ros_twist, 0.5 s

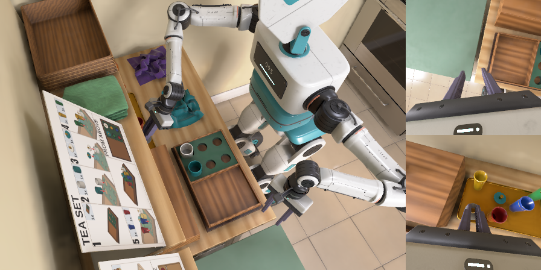R 610 -91 73, 57 5 -82, 9 -100 0, 13. L 315 412 159, 24 9 -97, 34 -94 0, 50. Base. Camera 674 583 1230, -22 -44 -87, -92 40 3

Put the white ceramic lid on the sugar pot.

right_twist: {linear: {x: -0.124, y: 0.045, z: 0.067}, angular: {x: 0.00, y: -0.01, z: 0.04}}
right_gripper: {position: 0.008}
left_twist: {linear: {x: 0.000, y: 0.000, z: 0.000}, angular: {x: 0.00, y: 0.00, z: 0.00}}
left_gripper: {position: 0.050}
cmd_vel: {linear: {x: 0.000, y: 0.000}, angular: {z: 0.000}}
